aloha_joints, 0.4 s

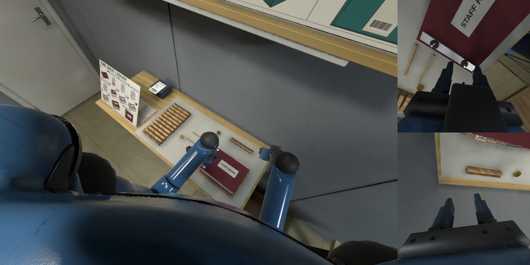R joints 0 -12 130 0 -86 0, 460 -217 208, 54 0 -84, 0 100 0, 44. L joints -29 -3 113 0 -111 -58, 367 55 131, 0 0 -100, -100 -6 0, 44. Torso joints 797. Base. Head 17 60. Camera 94 19 887, 48 14 -86, 29 -96 0
[-0.507, -0.050, 1.981, 0.004, -1.931, -1.005, 0.47, 0.004, -0.205, 2.268, 0.001, -1.493, -0.008, 0.47, 0.797, 0.000, 0.000, 0.000, 0.291, 1.041]

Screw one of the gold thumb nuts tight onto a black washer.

[-0.374, -0.023, 1.974, 0.004, -1.947, -0.537, 0.47, 0.004, -0.204, 2.268, 0.001, -1.493, -0.008, 0.47, 0.797, 0.000, 0.000, 0.000, 0.290, 1.041]
